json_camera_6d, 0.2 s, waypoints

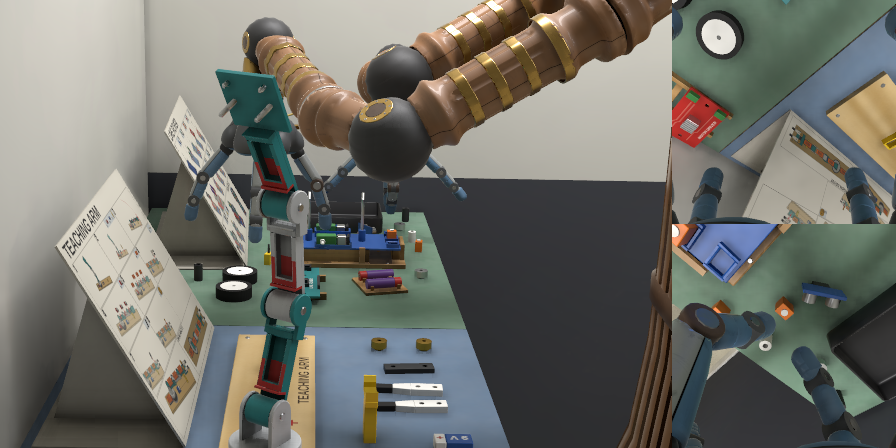R 111 -44 2293, -2 96 27, -3 -27 96, 28, tips 0 -24 179, 145 0 158, 0 23 179, -146 0 158. L -128 -14 1845, -7 97 25, 100 7 4, 195, tips 0 110 179, 110 0 179, 0 -110 179, -110 0 179. Base. Camera 652, 2 -96 -27
{"right": {"position": [0.111, -0.044, 2.293], "rotation": [-0.999, -0.013, -0.034, -0.029, -0.270, 0.962], "gripper": 0.028, "thumb": [0.000, -0.024, 0.179], "index": [0.145, 0.000, 0.158], "middle": [0.000, 0.023, 0.179], "ring": [-0.146, 0.000, 0.158]}, "left": {"position": [-0.128, -0.014, 1.845], "rotation": [-0.024, -0.248, 0.969, 0.997, 0.065, 0.041], "gripper": 0.195, "thumb": [0.000, 0.110, 0.179], "index": [0.110, 0.000, 0.179], "middle": [0.000, -0.110, 0.179], "ring": [-0.110, 0.000, 0.179]}, "base": [0.000, 0.000, 0.000]}

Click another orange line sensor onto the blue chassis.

{"right": {"position": [0.110, -0.032, 2.296], "rotation": [-0.999, -0.014, -0.034, -0.029, -0.271, 0.962], "gripper": 0.028, "thumb": [0.000, -0.024, 0.179], "index": [0.146, 0.000, 0.158], "middle": [0.000, 0.023, 0.179], "ring": [-0.146, 0.000, 0.158]}, "left": {"position": [-0.128, -0.014, 1.845], "rotation": [-0.024, -0.249, 0.968, 0.997, 0.065, 0.041], "gripper": 0.195, "thumb": [0.000, 0.110, 0.179], "index": [0.110, 0.000, 0.179], "middle": [0.000, -0.110, 0.179], "ring": [-0.110, 0.000, 0.179]}, "base": [0.000, 0.000, 0.000]}
